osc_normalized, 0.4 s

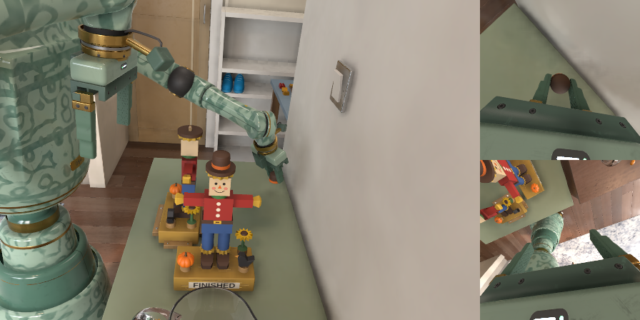R 361 -243 394, -9 0 -100, 0 -100 0, 110. L 643 260 62, 30 28 -91, 70 -71 1, 34. Base. Camera 604 -717 635, -7 88 -48, 99 12 8

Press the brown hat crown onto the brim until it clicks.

[0.000, 0.000, 0.000, 0.000, 0.000, 0.000, -1.00, -0.251, -0.261, 0.553, -0.002, 0.009, -0.058, 1.00, 0.000, 0.000, 0.000]
